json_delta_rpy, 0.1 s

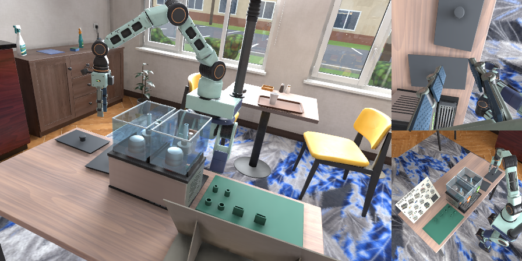R 436 -383 206, 1 -2 -100, -91 -42 0, 51. Base. Camera 1327 389 691, -85 -29 -44, -37 92 11

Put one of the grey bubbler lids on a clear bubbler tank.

{"arm": {"position": {"x": 2.2, "y": -18.3, "z": -15.3}, "rotation": {"roll": 0.2, "pitch": 0.2, "yaw": -4.0}}}
